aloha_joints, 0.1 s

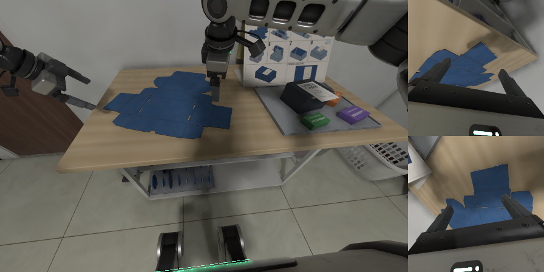R joints 106 24 -94 90 85 -91 -6, 523 -96 135, 33 -11 -94, -89 30 -35, 110. L joints 73 59 -58 77 93 -75 -60, 575 345 92, 42 -37 -83, 89 34 30, 110. Torso joints 240. Base. Head -6 49. Camera 118 -8 350, 66 -7 -75, -10 -100 0
[1.276, 1.038, -1.010, 1.352, 1.622, -1.302, -1.047, 1.00, 1.854, 0.425, -1.635, 1.572, 1.477, -1.586, -0.108, 1.00, 0.240, 0.000, 0.000, 0.000, -0.099, 0.852]

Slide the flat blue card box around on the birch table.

[1.397, 0.931, -1.132, 1.293, 1.551, -1.279, -1.206, 1.00, 1.854, 0.426, -1.634, 1.572, 1.478, -1.587, -0.109, 1.00, 0.240, 0.000, 0.000, 0.000, -0.098, 0.851]
